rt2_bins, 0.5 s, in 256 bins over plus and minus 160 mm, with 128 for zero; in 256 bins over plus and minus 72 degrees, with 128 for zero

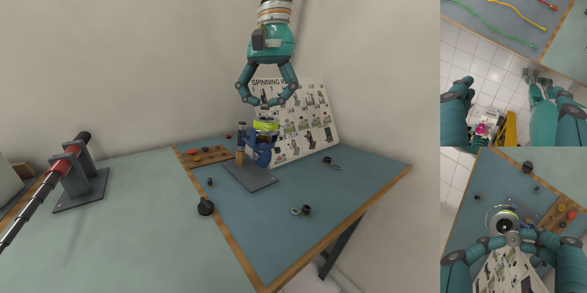R 345 -384 208, 1 0 -100, 96 27 1, 19, tips 0 -21 130, 12 15 131, -12 16 131. L 290 343 337, 1 0 -100, 10 -100 0, 126, tips 0 75 145, 12 -74 147, -12 -74 147. Base. Head -46 26. Camera 172 -66 271, 63 -65 -43, -72 -70 0

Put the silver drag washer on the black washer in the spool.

0 116 131 118 128 128 128 246 128 128 128 128 128 128 128 128 128 128 128 128 128 128 128 0 128 128 128 128 128 128 128 128 128 128 128 128 128 128
